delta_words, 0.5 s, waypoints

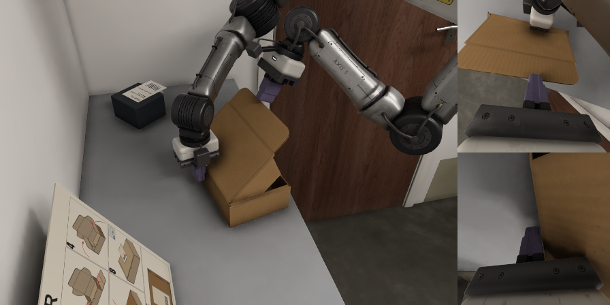R -83 639 725, 0 100 0, 91 0 42, 0. L 79 470 797, -42 89 -19, -42 0 91, 0. Base. Camera 686, -1 62 78, 100 1 0

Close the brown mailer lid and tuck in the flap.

R right 1 down 11 away 2 tipaway 0 L right 19 down 44 away 10 tipnear 1 tipleft 2 B500500500
